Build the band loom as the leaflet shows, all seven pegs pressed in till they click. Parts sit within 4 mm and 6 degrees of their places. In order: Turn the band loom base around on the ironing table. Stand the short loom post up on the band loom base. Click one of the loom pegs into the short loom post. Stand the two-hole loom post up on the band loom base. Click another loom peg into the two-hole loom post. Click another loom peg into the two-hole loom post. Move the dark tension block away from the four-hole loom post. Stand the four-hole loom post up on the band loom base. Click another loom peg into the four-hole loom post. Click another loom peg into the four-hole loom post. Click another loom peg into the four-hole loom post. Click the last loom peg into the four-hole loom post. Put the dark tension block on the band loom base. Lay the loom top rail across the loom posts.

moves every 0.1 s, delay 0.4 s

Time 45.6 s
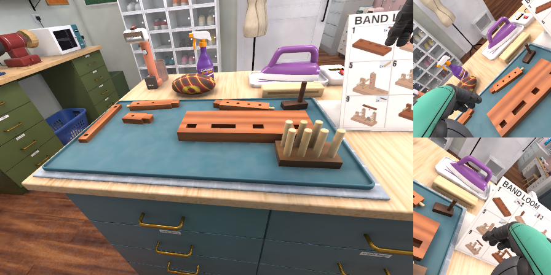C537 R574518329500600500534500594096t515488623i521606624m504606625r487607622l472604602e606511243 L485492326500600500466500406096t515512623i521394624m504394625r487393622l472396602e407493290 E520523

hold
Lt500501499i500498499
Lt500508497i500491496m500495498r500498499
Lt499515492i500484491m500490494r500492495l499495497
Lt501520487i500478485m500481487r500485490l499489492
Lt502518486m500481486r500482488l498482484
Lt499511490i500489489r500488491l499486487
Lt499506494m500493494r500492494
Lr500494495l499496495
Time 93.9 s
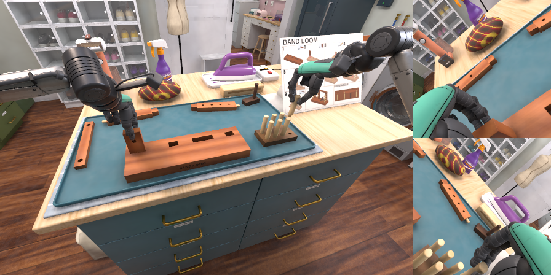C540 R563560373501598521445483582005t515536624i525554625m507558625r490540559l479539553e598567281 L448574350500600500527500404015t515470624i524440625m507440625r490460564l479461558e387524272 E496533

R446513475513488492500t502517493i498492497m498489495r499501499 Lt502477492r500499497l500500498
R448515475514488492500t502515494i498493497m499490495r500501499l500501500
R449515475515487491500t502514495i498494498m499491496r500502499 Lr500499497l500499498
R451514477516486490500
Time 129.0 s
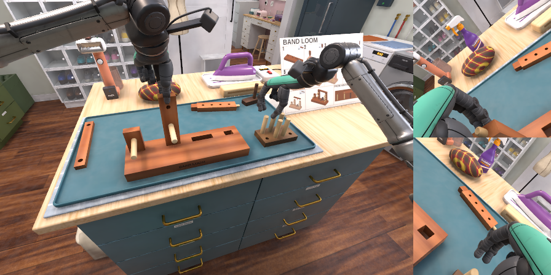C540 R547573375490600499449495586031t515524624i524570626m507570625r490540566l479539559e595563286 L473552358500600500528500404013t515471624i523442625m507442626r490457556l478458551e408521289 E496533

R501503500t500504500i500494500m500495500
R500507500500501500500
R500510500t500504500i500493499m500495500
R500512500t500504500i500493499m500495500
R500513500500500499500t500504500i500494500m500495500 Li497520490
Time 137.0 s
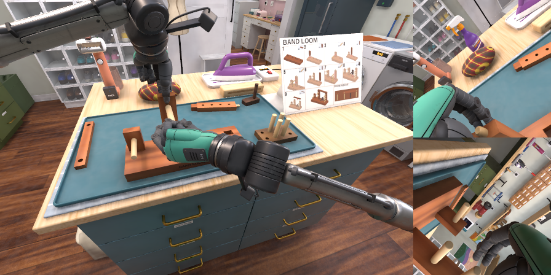C540 R481561335466504594408517466027t515525624i524567625m506568625r490542559l478541553e598571279 L473552359500600500528500404013t516470624i526442626m507442626r490457556l478458551e408522289 E496533

Rr500500502l500500502
Rr500500502
Rl501500501
Rl501500501
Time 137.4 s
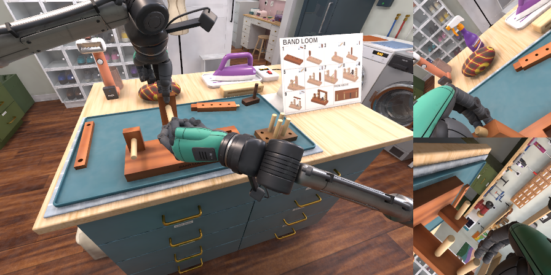C540 R485559335467505594407518467031t515524624i524569625m506570625r490541563l478540557e601569276 L473552359500600500528500404013t516470624i525442625m506442626r490457556l478458551e408522289 E496533

Rr500499501
R500499501
R499499503499501500500
R499499505498501500500
R498499507
R498498506499500500500 L500501498
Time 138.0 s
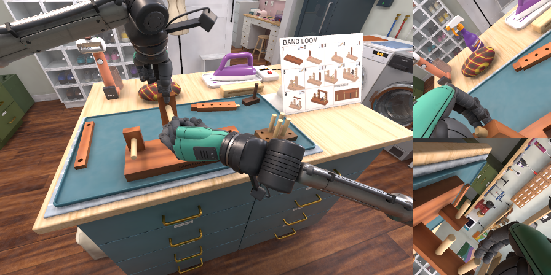C540 R486559335467505594407518467031t515524624i524569625m506570625r490541566l479539559e602568276 L473552359500600500528500404013t516471624i524442625m506442626r490457556l478458551e408522289 E496533

R497498505 L501501497i495523488
R498499507 L502501495
R499499510 L503502494e499498499
R500499513i500502501m501502502 L503502494i496526487e499498499
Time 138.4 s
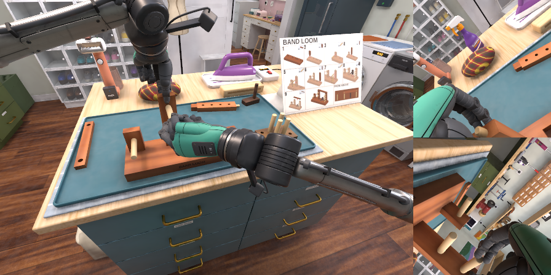C540 R485559337468506595407517467030t515524624i524569625m506570625r490540566l479539559e601568278 L473552359500600500528500404013t516470624i525442625m506442626r490457556l478458551e408522289 E496533

R499500513 L503502493e499498499
R500500511i500503501 Lt505460478i497525489
R501499511
Ri500504502m500503503
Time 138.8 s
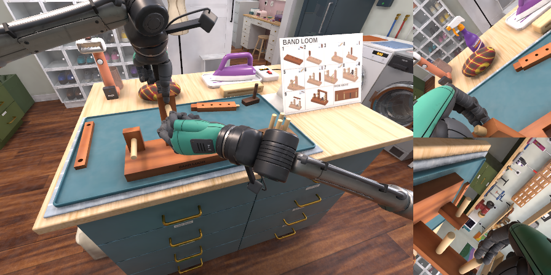C540 R484559338467507594407517466029t515524624i524568625m506569624r490540566l479539559e600567279 L473552358500600501528501404013t515468624i522439626m506440627r490457556l478458551e408521289 E496533

Rm500503503
hold
R501500507i500504501 L502502496t503479492i501515495m500515494
R501500501 L501501501t500501500i500501500m500501500
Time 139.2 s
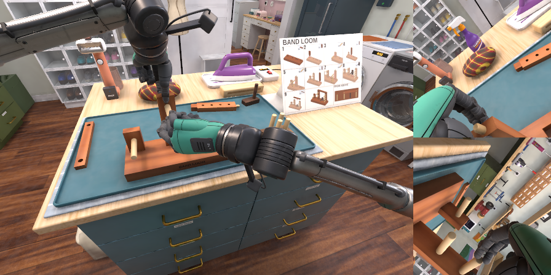C540 R484559339466507594408517465030t515524624i524569625m507569624r490540566l479539559e600567280 L473552358500600501529501404013t515466623i520437626m506438627r490457556l478458551e407521288 E496533

R501500498 L500500503i500499500m500499500
Ri500499499 Lt500500499i499498500m499498500
R500500498i500498499 L500498501t500500499i499497500m500497500
R501500496i500498499m500499499 L500495501t500501500i499497500m500497500
R505500496499502502500i500499500m500498498 L499490500t500507500i501493499m500492498r500502504l501502502
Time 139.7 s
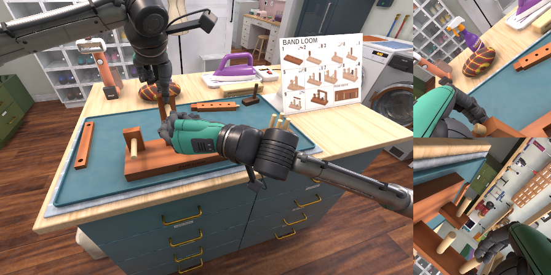C540 R484559338467507594407517466032t515524624i524572626m506570626r490540566l479539559e600567279 L473552358500600501528500404015t515467624i521437626m506438627r490457556l478458551e408521289 E496533

R510499498497504504500 L498485499501501500500t500510501i503492499m500492498r500501504l500501503
R516497503494508506500 L496481497502504500500i503495499r500502507l501502505
R522497510491511508500 L491478494504508499500i503498500m501498500l500501503
R525496517489514510500 L484476490507513499500m501500499r500500504
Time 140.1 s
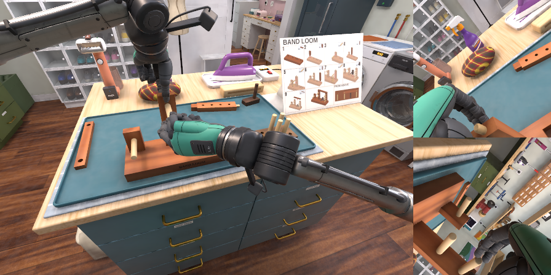C540 R485559337468507595407517467032t515524624i524571625m506572627r490540566l479539559e600568278 L473551359500600500528500404020t515469623i519434626m506434628r490457556l478458551e408521289 E496533

R527495523487517512500 L478476487510517499500r500500502l500500502
R527495527486518513500 L474478485512520498500r500500502l500500503
R527495529486519513500 L472479484512523498500l500500502e459508462
R527494529486519514500 L472479483512524498500r500500502l500500502
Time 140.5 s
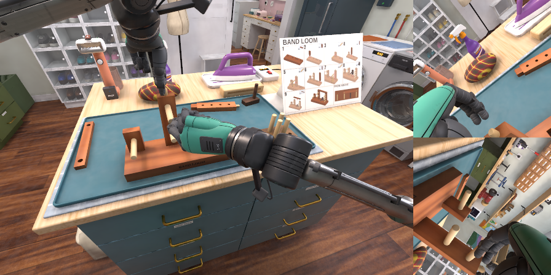C540 R492558339478513597403506477031t515524624i524570626m506570625r490540566l479539559e602570274 L471544358501600503522503402036t515478624i522427625m506427626r490459562l479460556e405519286 E496533

R527494529486519514500 L471479483512523498500
R527495529486518513500 L472481484512522498500
R528494530487518513500 L475483487511520498500r500501500l501501501
R528494530486518514500 L481486490508516499500
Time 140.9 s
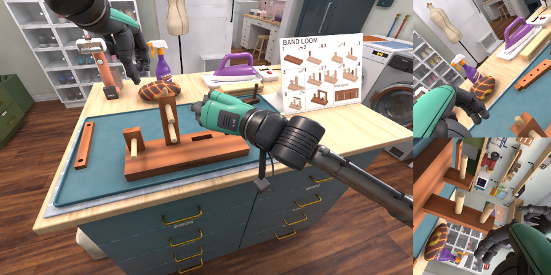C540 R504557350499531595401485504031t515524624i524570626m506570625r490540566l479539559e600574273 L460534352506598519493519402037t515479624i523428626m507427625r490459565l478460558e389522273 E496533

R528495530486519514500 L487490493506511499500
R528494530486519513500 L492494496503507499500
R528494530486518513500 L496497498501503500500
R527495529487517512500
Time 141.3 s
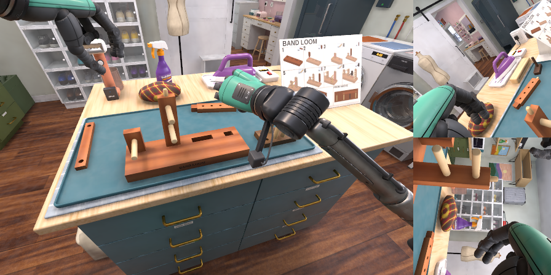C540 R517556363516552584411470535031t515524624i524570626m506570625r490540566l479539559e595576277 L449525346517593533463537415037t515479624i523428626m507427625r490459566l478460559e377527256 E496533

R524496526489515511500 L500500500500500500500
R519496520491512509500
R513497513494509506500 L500500499
R508498508497506504500
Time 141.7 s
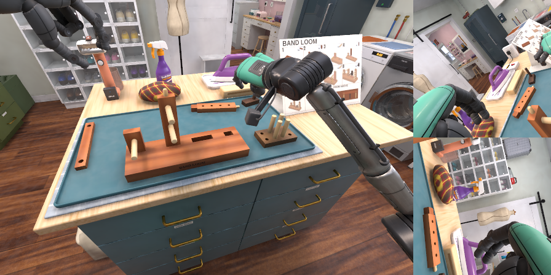C540 R530554376524573564433464565031t515524624i524570626m506570625r490540566l479539559e588574284 L445522344522591536453542422037t515479624i523428626m507427625r490460566l479461560e374528250 E496533

R504499504
R502499501
R500499500500500500500
R500499500
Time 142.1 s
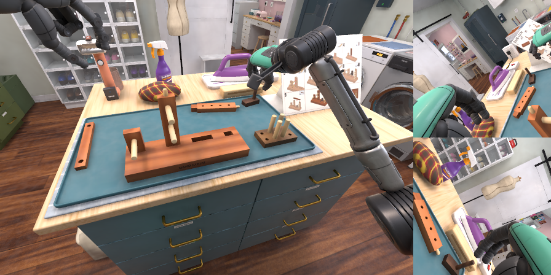C540 R538553384523584548452467581031t515524624i524570626m506570625r490540566l479539559e583570290 L445522344522591536453542422037t515479624i523428626m507427625r490460566l479461560e374528250 E496533

hold
hold
B502496503
B506485512
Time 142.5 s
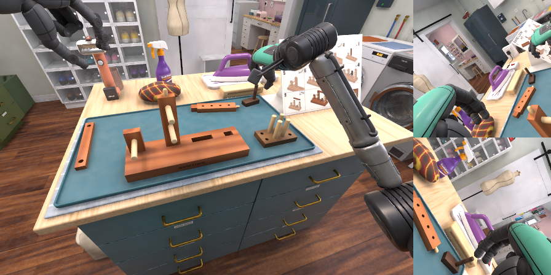C540 R540553385523585547454467582031t515524624i524570626m506570625r490540566l479539559e582570291 L445522344522591536453542422037t515479624i523428626m507427625r490460566l479461560e374528250 E496533

B512472524
B517460534
B521452540
B522450542
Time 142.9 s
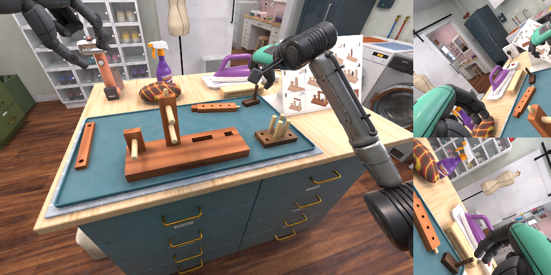C540 R540553386523585547454467582031t515524624i524570626m506570625r490540566l479539559e583570290 L445522344522591536454542422037t515479624i523428626m507427625r490460566l479461560e374528251 E496533

B521453541
B517461535
B512472525
B506486512
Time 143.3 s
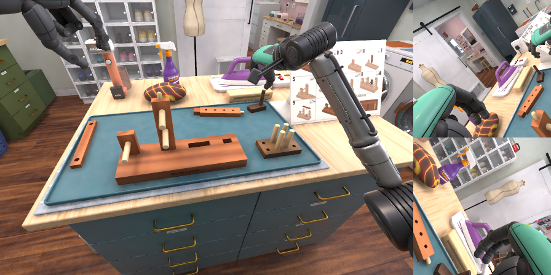C540 R540553386523585547454467582031t515524624i524570626m506570625r490540566l479539559e580570288 L445522344522591536453542422037t515479624i523428626m507427625r490460566l479461560e371528251 E496533

hold
hold
hold
hold
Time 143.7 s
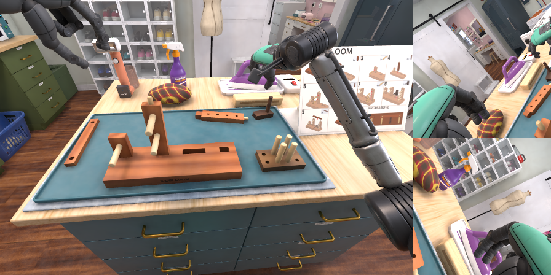C540 R540553385523585547454467583031t515524624i524570626m506570625r490540566l479539559e581569289 L445522344521591536453542422037t515479624i523428626m507427625r490460566l479461560e372528250 E496533

hold
hold
hold
hold
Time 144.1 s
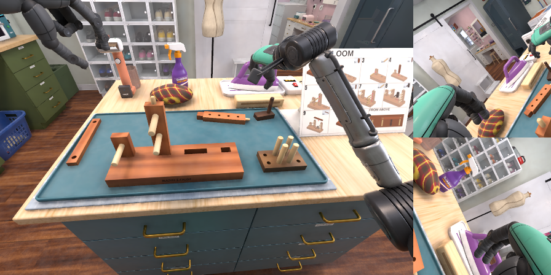C540 R540553386523585547454467582031t515524624i524570626m506570625r490540566l479539559e583570291 L445522344522591536454542422037t515479624i523428626m507427625r490460566l479461560e375528251 E496533

hold
R503502503499501501500
R506505506497503503500
R510508511495507505500
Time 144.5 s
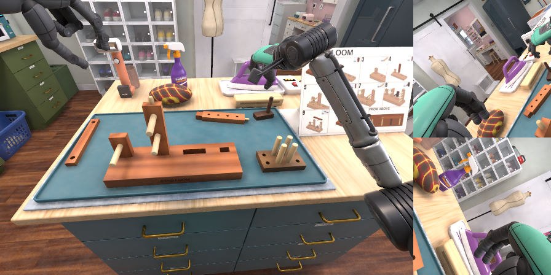C540 R540553386523585547454467582031t515524624i524570626m506570625r490540566l479539559e582570291 L445522344522591536453542422037t515479624i523428626m507427625r490460566l479461560e374528250 E496533

R513511517493509507500
R518515522490512509500
R522518526488514511500
R524520528488515512500
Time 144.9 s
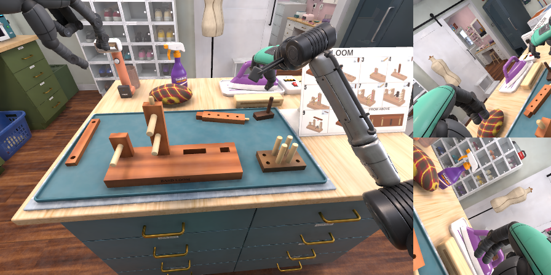C540 R541555387522587543458468585031t515524624i524570626m506570625r490540566l479539559e582569291 L445522344522591536453542422037t515479624i523428626m507427625r490460566l479461560e374528250 E496533

R524521528488516511500
R522519526489515510500
R519515522491512509500
R514511516494509507500
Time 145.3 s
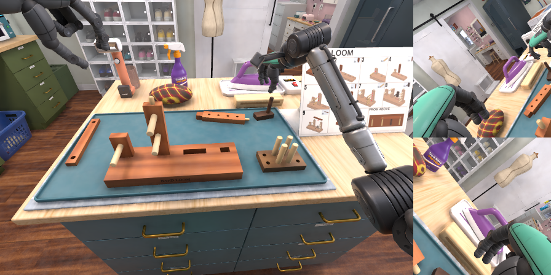C540 R549562397515596525479478595031t515524624i524570626m506570625r490540566l479539559e577566295 L445522344522591536453542422037t515479624i523428626m507427625r490460566l479461560e374528250 E496533

R510508511496506504500
R506504506498504502500
R502501502
hold
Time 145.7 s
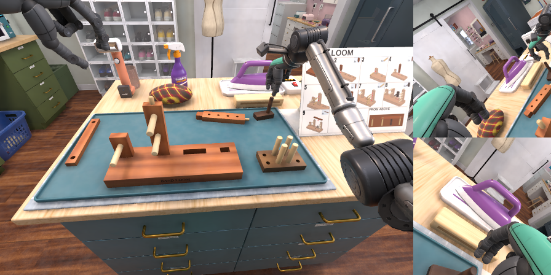C540 R558570407503600507501493600031t515524624i524570626m506570625r490540566l479539559e570556301 L445522344522591536453542422037t515479624i523428626m507427625r490460566l479461560e374528250 E496533

R501500500500500500500
hold
hold
hold
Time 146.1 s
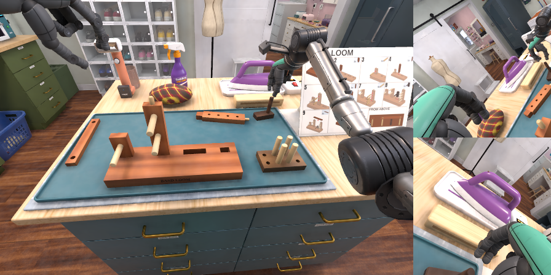C540 R560572409501600504506496600031t515524624i524570626m506570625r490540566l479539559e568551303 L445522344522591536453542422037t515479624i523428626m507427625r490460566l479461560e374528250 E496533

hold
R499499499
hold
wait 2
R500503500t500504500i500494500m500495500
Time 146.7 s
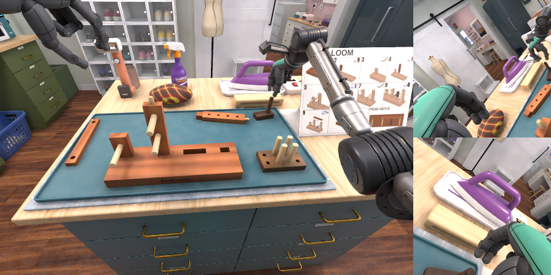C540 R560572409501600504506496600031t515524624i524570626m506570625r490540566l479539559e568551303 L445522344522591536453542422037t515479624i523428626m507427625r490460566l479461560e374528250 E496533

R501507500500501500500
R501512500t500504500i500494500
R501515500t500504500i500494500m500495500
R501516500501501500500i500494500m500495500
R500514500t500504500i500494500m500495500
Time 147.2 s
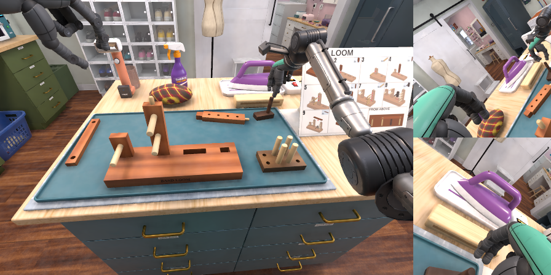C540 R560573409501600504506496600027t515526624i524567626m506568625r490540566l479539559e568552303 L445522344522591536453542422037t515479624i523428626m507427625r490460566l479461560e374528250 E496533

R500509500t500504500i500494500m500495500
R500504500t500504500i500494500m500495500
R500501500t500504500i500493499m500495500
Rt500503499i499497499m500498499
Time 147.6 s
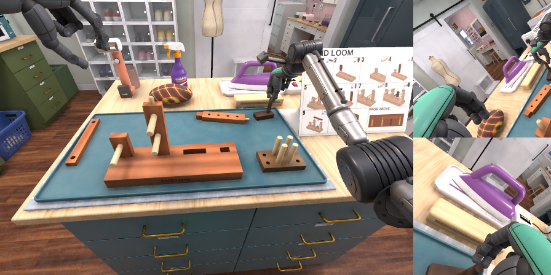C540 R560579409501600505508495600015t515530624i524560626m506561625r490540566l479539559e568555302 L445522344522591536453542422037t515479624i523428626m507427625r490460566l479461560e374528250 E496533

Rt501512496i498495497m499495497r500500498l500500498
Rt502521492i497492496m499492495r500500497
R500498500t502519493l501500497
R500496500t501514495i499494497m500494497r500500497
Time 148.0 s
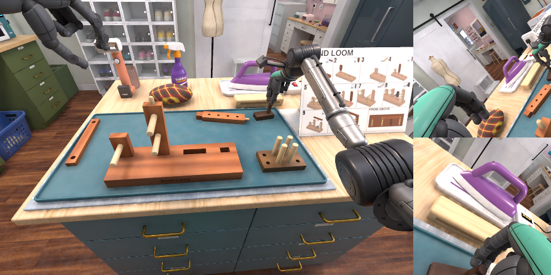C540 R560581409501600505508495600008t515532625i524554626m507557626r490540566l479539559e568557302 L445522344522591536453542422037t515479624i523428626m507427625r490460566l479461560e374528250 E496533

R499492499t501513496r500500497l501501498
R498488496l500500498
R495486488i498494498m500493497r500500497l500500498
R491488479
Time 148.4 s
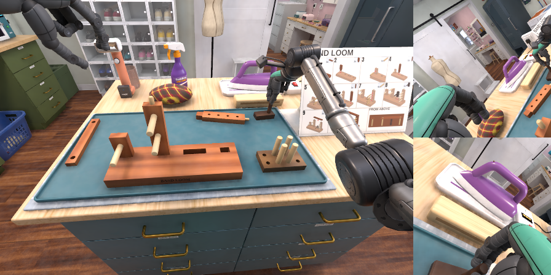C540 R560581409501600505508495600005t516535624i523554625m506557625r490540563l479539557e568556301 L445522344522591536453542422037t515479624i523428626m507427625r490460566l479461560e374528250 E496533

R486492470t501514495m500492496r500501497l500501498
R481496463t501516494i498492497m499491496l500501498
R477501459499499500500t501518493i498491496m499490495r500501498l500501498
R475503458t501519492r500501498l500501498
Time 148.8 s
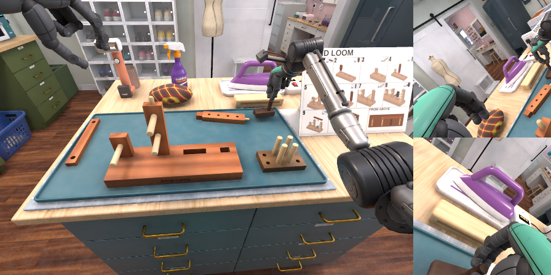C540 R558576405501600505508495600005t516535624i524554625m506558625r490540560l479540554e569557301 L445522344522591536453542422037t515479624i523428626m507427625r490460566l479461560e374528250 E496533

R476503462
R480503467r500501499
R485502476
R490502484
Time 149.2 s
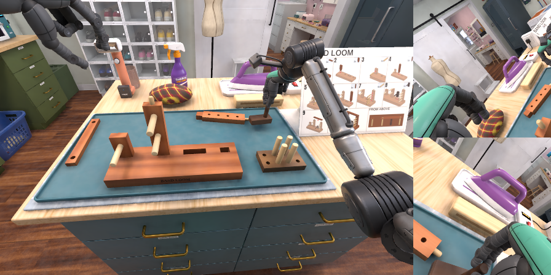C540 R550575390501600506507494600005t516536623i523554625m506557625r490541558l478541552e573569295 L445522344522591536453542422037t515479624i523428626m507427625r490460566l479461560e374528250 E496533

R494501492t500515495i499493498m500491496r499502499
R498500497t500512496i499494498m500492496
R499500499499500500500
R500500499
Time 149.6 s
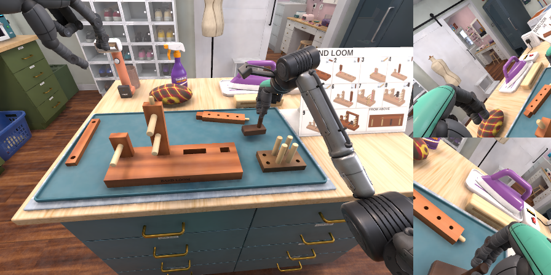C540 R542576377501600506507494600005t516536623i523554625m506558625r490542556l478542551e575577289 L445522344522591536453542422037t515479624i523428626m507427625r490460566l479461560e374528250 E496533

Rm500493497
hold
hold
R500501500501498500500e505499499
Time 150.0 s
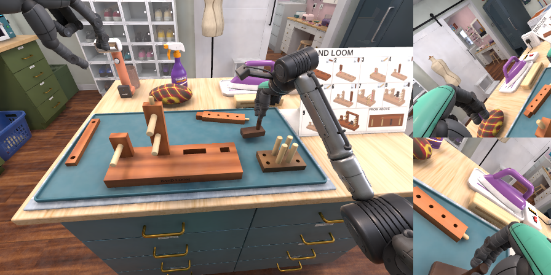C540 R541576376501600504507495600005t515535623i524553625m506557625r489543556l478542551e574577289 L445522344522591536453542422037t515479624i523428626m507427625r490460566l479461560e374528250 E496533

R500503500501496501500
R500505500501495501500
R499505500501495501500
R500504500501495501500
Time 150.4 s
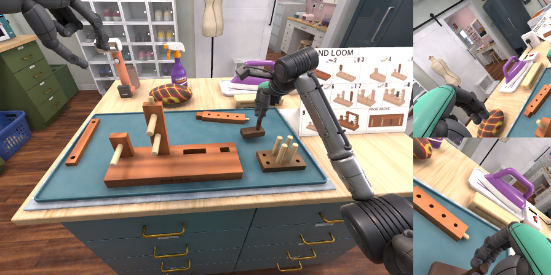C540 R541577376501600504507495600005t515535623i524553625m506558625r489543556l478542551e574577289 L445522344522591536453542422037t515479624i523428626m507427625r490460566l479461560e374528250 E496533

R500505499501496501500
R500505500
R500505500
R500505500500499500500
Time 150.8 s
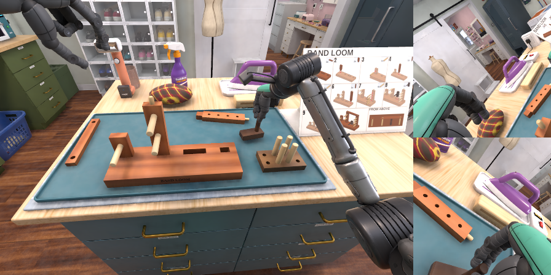C540 R541579376499600506499494600005t515535623i524553625m506558625r489543556l478542551e576578287 L445522344522591536453542422037t515479624i523428626m507427625r490460566l479461560e374528250 E496533

R500505500
hold
R500500500t500514495m500492496
R500500500t500516494i498494497m500491495
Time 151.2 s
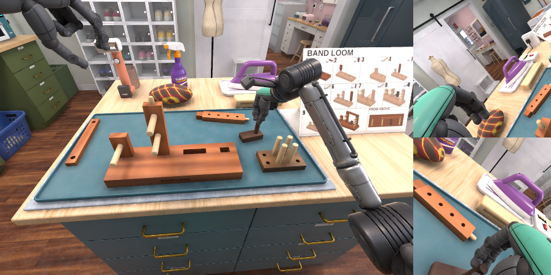C540 R540581376498600506497493600005t515535623i524553625m506558625r489543556l478542551e577579286 L445522344522591536453542422037t515479624i523428626m507427625r490460566l479461560e374528250 E496533

hold
Ri498494498
hold
hold
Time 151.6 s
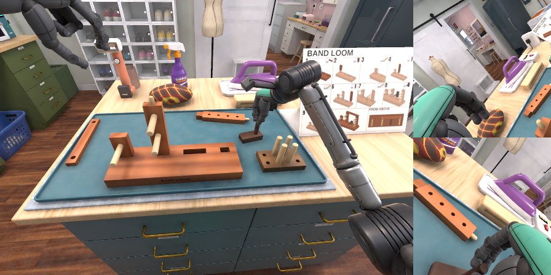C540 R540582376498600507496493600005t515535623i524553625m506558625r489543556l478542551e577580285 L445522344522591536453542422037t515479624i523428626m507427625r490460566l479461560e374528250 E496533

Rt500515495m499491496
R501499500t500507498i499497499m499495498
Rt500499500i500501500m501500500
R500499500m500501500
Rt500499500i500502500m501502500
R500496499t500499500i500502500m500502500
R500493499t500497500i500504500m500503500
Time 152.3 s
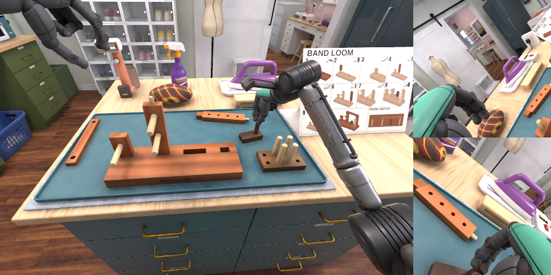C540 R541582376498600506496494600006t515535623i523554625m506558625r489543556l478542551e577580285 L445522344522591536453542422037t515479624i523428626m507427625r490460566l479461560e374528250 E496533

R499489501500500501500t500490500i500513500m500509500r500499502l500499501
R497486503500501502500t500485500i500518500m500514500r500498506l501498505
R491489508500502503500t500482500i500520500m500518500r500498504l501499504
R485495515499503505500t500481500i500519500m499518500r500498507l501499503
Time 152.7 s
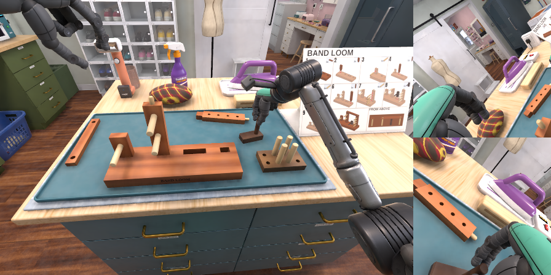C540 R541581376498600506496494600010t515533624i524556625m507561625r489543556l478542551e577580286 L445522344522591536453542422037t515479624i523428626m507427625r490460566l479461560e374528250 E496533

R479503523499504508500t500486501i500514500m499513500l501498503
R474511529499505510500t500492501r500499505l501498503
R472516533499505511500m500503500r500500502
R471518534499505512500r500500502l500500501e478488512
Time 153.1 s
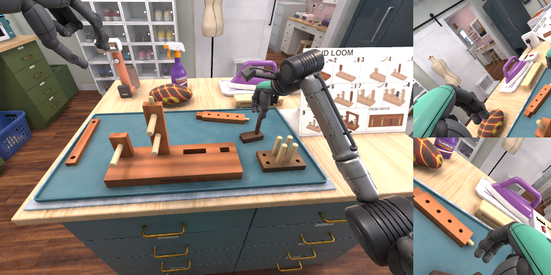C540 R539576377496600506498493600039t515519624i524573625m507574625r490541560l478540555e575577289 L445522344522591536453542422037t515479624i523428626m507427625r490460566l479461560e374528250 E496533

R473517532500505511500l500501501e487483512
R478514528500505509500e491481512
R484510521500504507500l500501501e491486509
R490507514500503505500
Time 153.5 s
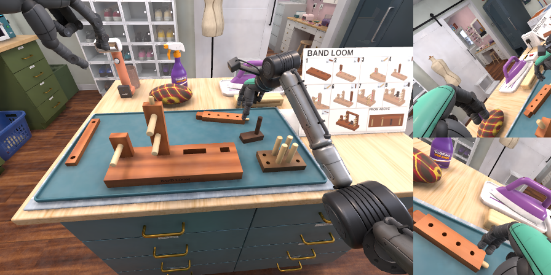C540 R528580389482598504505496600066t515506625i524587625m506587625r490540565l479538558e565574294 L445522344522591536453542422037t515479624i523428626m507427625r490460566l479461560e374528250 E496533

R495504507
R498501503501501501500
hold
R500500500
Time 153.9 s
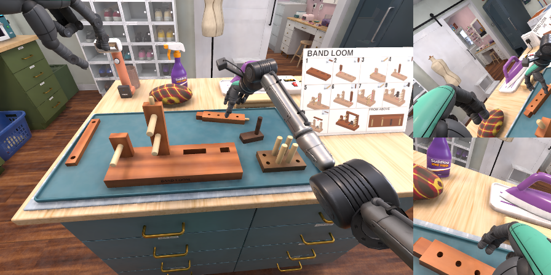C540 R517586401469595504512499599066t515506625i524587625m506587625r490540566l478539559e559566299 L445522344522591536453542422037t515479624i523428626m507427625r490460566l479461560e374528250 E496533

hold
hold
R499503500t500503499i500495500m500495500
R498507500500499501500
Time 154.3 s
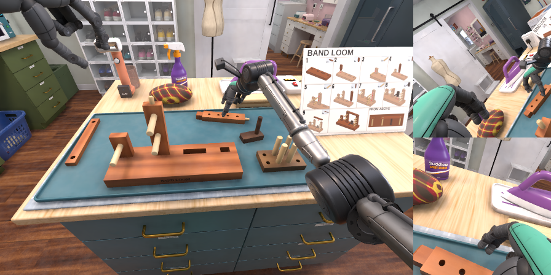C540 R516587403467594505514499599066t515506625i524587625m506587625r490540566l478539559e558565300 L445522344522591536453542422037t515479624i523428626m507427625r490460566l479461560e374528250 E496533

R496512500t500503500i500495500m500495500
R495515500t500505500i500495500m500495500
R494515501t500506500i500495500m500495500
R495513501i500495500m500495500
R497509500t500504500i500495500m500495500
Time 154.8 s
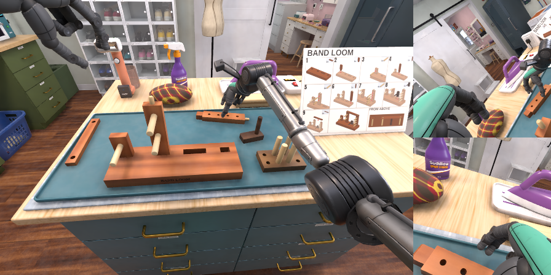C540 R515589404467594505513499599060t515508624i524584625m506584625r490540566l478539559e557566299 L445522344522591536453542422037t515479624i523428626m507427625r490460566l479461560e374528250 E496533

R498505499t500504500i500495500m500495500
Rt500504500i500495500m500495500
Rt500504500i500495500m500495500
R500500500t500499500i500499500m500499500
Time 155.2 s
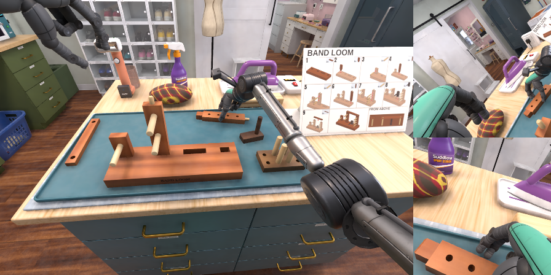C540 R513595404466594505513499599049t515514624i524578625m506578625r490540566l478539559e556567299 L445522344522591536453542422037t515479624i523428626m507427625r490460566l479461560e374528250 E496533

Rt500510499i500496499m500497499r500500498l501500499
Rt501520496i499492498m500493497r500500497l501500497
Rt502527493i499488497m500489496 L500500500
R500497500t502525494r500500497 L499504503500503501500
